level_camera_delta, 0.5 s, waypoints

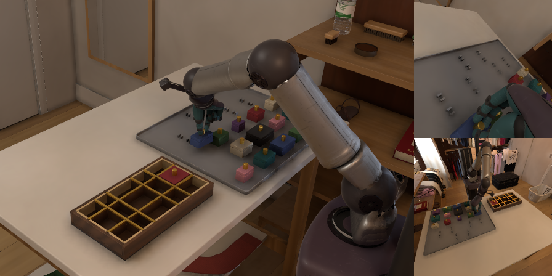R 35 807 1341, 0 100 0, 31 0 95, 7, tips 15 35 124, 24 56 126, 6 57 125, -10 40 61, -21 40 55. Base. Camera 880, 3 53 85, 100 -6 0

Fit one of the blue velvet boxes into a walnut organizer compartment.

R432445404500498500493t500507498i499496499m500498499r499500499l500500499
